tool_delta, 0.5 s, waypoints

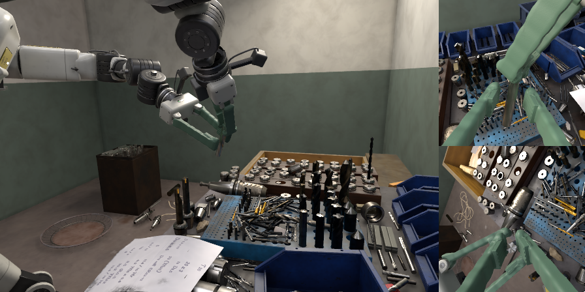R 13 109 667, 16 75 64, 39 55 -74, 12. L -5 144 690, 72 49 -48, -64 21 -74, 34. Camera 1169, -1 23 97, 100 3 0

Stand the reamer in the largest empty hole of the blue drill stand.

R502503498498501501488 L500500471
